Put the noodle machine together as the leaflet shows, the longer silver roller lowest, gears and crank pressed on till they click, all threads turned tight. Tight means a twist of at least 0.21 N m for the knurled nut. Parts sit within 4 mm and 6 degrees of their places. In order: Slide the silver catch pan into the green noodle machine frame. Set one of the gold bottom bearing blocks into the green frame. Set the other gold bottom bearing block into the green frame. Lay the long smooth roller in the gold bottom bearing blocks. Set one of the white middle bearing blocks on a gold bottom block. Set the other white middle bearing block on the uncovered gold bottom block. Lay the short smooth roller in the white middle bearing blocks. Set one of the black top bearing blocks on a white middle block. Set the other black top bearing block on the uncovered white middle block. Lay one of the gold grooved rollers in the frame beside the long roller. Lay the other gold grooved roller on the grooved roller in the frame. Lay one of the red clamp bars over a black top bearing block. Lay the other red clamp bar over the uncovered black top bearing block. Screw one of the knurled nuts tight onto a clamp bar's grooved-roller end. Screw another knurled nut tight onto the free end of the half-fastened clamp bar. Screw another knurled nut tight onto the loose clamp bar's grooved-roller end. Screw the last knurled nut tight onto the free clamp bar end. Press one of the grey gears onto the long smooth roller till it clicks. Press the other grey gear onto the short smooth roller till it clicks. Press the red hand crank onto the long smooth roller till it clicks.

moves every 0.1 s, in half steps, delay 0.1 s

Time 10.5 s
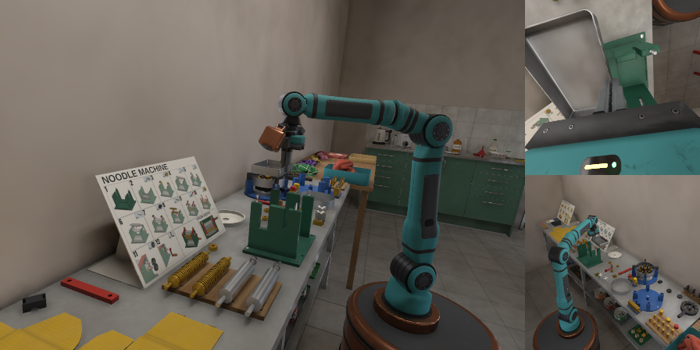C512 R529550510500600500592500461002

R584508352
R575538371497498499500
R562560395
R541572431
R524568461
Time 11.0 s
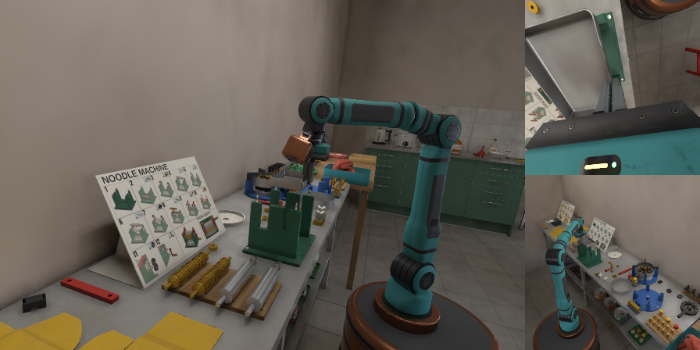C512 R543558486500600500593500463002

R511550482
R506532493
hold
hold
hold
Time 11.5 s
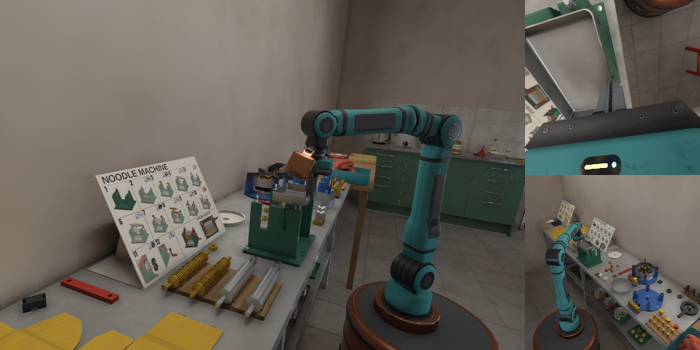C512 R544565483501600499593499463002

hold
R503506503
R506516504501500502500
R506528504
R505538502
R503558501
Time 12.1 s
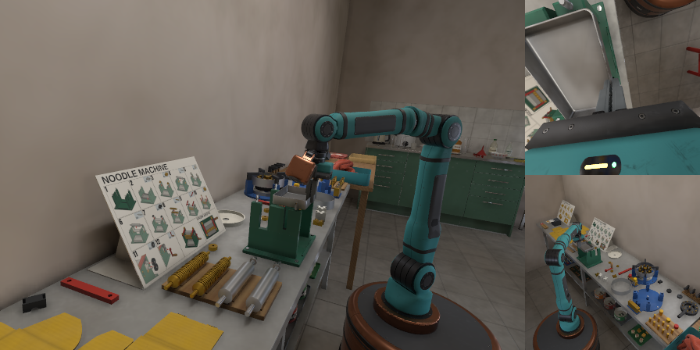C512 R545569483500600500593500463002

R503580501
R503596501
R503602503
R503602503
R503598503
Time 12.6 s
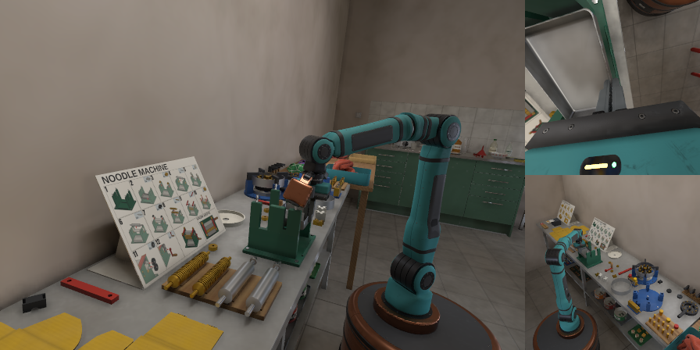C512 R545589483500600500593500463002

R503592501
R503582501
R503564501
R503544501
R501522502
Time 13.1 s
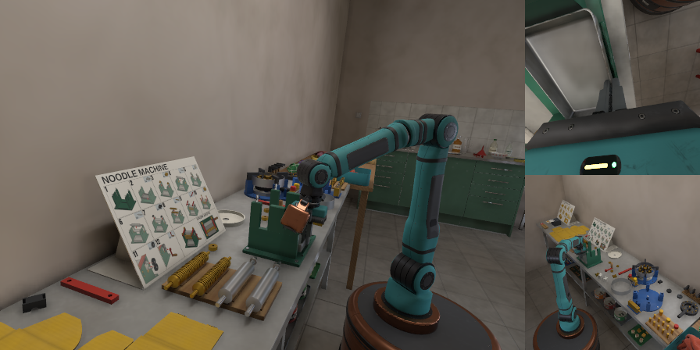C512 R545605483500600500593500463002

hold
hold
R503498501
hold
hold
hold
R503498501500500500514
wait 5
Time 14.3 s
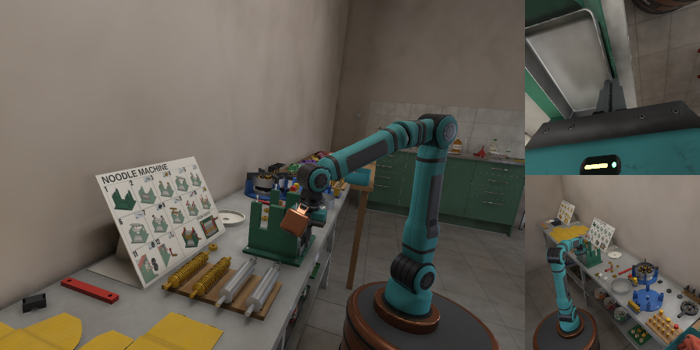C512 R545607484500600500593500463006

hold
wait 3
R503476501
R503448501
R503404501
R503368501
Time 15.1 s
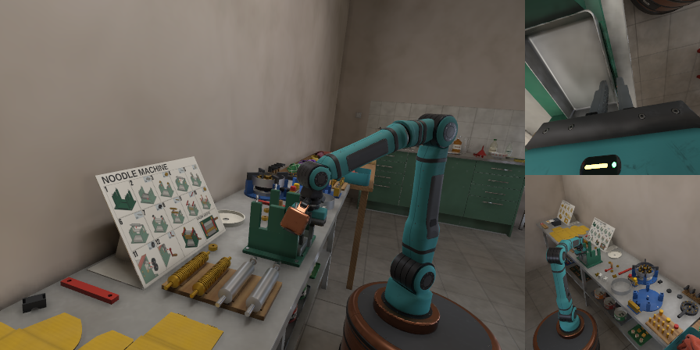C512 R545602484500600500593500463016

R503342501
R503334501
R508352503500502500500
R518380510500506500500
R545418530501520502500
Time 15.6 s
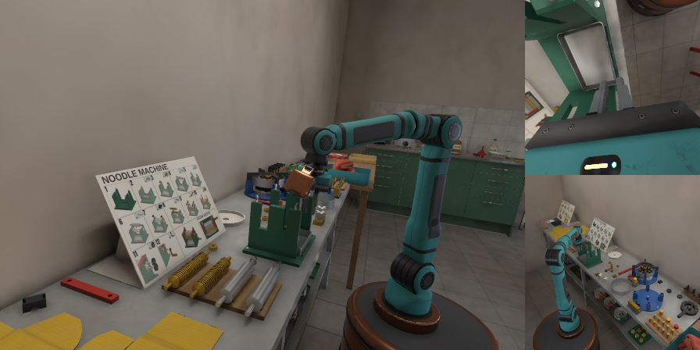C512 R545572484500600500593500462016

R573448555500538504523
R596484586500562509500
R606510612499582512500
R599534631499598512500
R585548644498606514500
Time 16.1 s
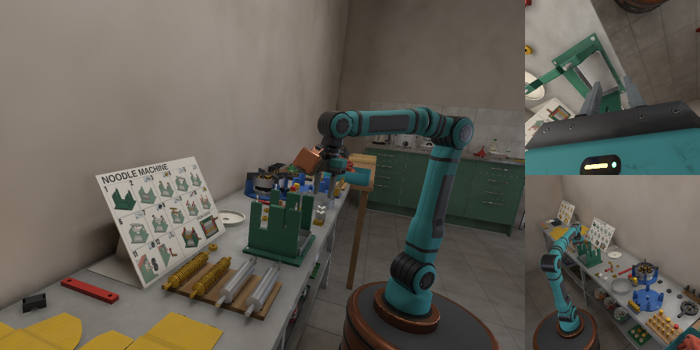C512 R561566498495600500572504431039

R568558649498612514500
R552564654497614517500
R536572657497610517500
R520578656497604517500
R503584646496592515500
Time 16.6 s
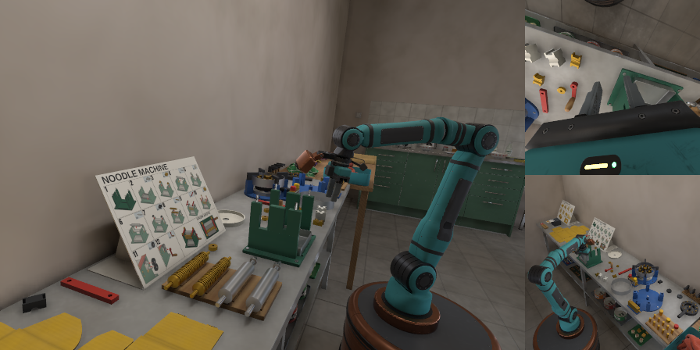C512 R572578530486599504501504400039

R489588630497578512500
R486580599500556509500
R488568565501536506500
R493546534502518504500
R496530515
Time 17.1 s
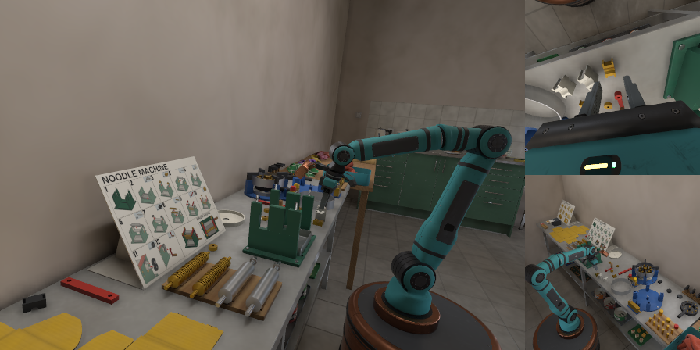C512 R570595551482598508456500410039

R498516505
hold
hold
R502498499
hold
